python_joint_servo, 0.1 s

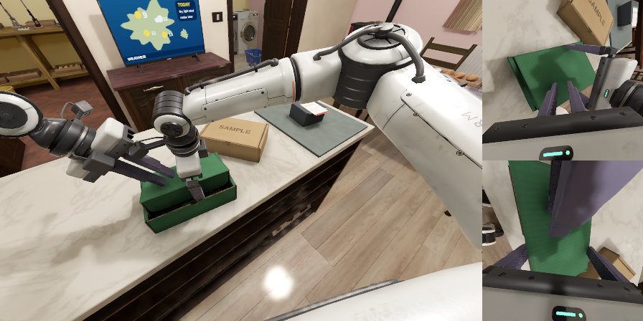R joints 103 6 -108 88 88 -72 -9, 501 29 939, 27 0 -96, 96 3 27, 128. L joints 92 53 -90 107 110 -61 55, 464 100 1003, 7 -57 -82, 9 -81 58, 24. Torso joints 376. Base. Head -14 46. Camera 148 -20 1346, 68 -17 -72, -25 -97 0
right.servo_j([1.795, 0.096, -1.881, 1.529, 1.538, -1.253, -0.154])
right.gripper.move(0.128)
left.servo_j([1.606, 0.931, -1.573, 1.866, 1.928, -1.059, 0.960])
left.gripper.move(0.024)
torso.move(0.376)
base.move(0.000, 0.000, 0.000)
head.move(-0.248, 0.800)

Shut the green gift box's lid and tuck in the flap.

right.servo_j([1.799, 0.097, -1.872, 1.522, 1.550, -1.260, -0.160])
left.servo_j([1.585, 0.939, -1.585, 1.887, 1.908, -1.038, 0.968])
left.gripper.move(0.025)
head.move(-0.245, 0.799)
